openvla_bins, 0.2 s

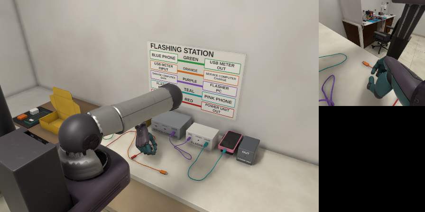R -18 222 1143, 55 77 33, -19 50 -84, 0, tips 18 36 106, 19 58 108, 6 43 74, -10 40 66, -21 39 60. Base. Camera 1723, -2 -88 -47

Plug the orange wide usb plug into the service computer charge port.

136 146 114 132 146 147 1 128 128 128 128 128 128 128 128 128 128 128 128 128 128 128 128 128 128
